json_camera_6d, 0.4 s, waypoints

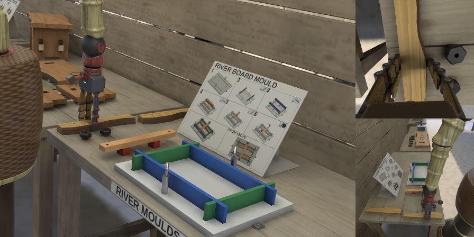R -314 14 1720, -11 94 32, 63 31 -71, 53. Base. Camera 1464, 10 -94 -32
{"arm": {"position": [-0.314, 0.014, 1.720], "rotation": [0.770, -0.125, 0.625, 0.629, 0.312, -0.712], "gripper": 0.053}, "base": [0.000, 0.000, 0.000]}

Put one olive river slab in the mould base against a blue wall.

{"arm": {"position": [-0.314, 0.011, 1.719], "rotation": [0.771, -0.125, 0.625, 0.628, 0.313, -0.712], "gripper": 0.041}, "base": [0.000, 0.000, 0.000]}
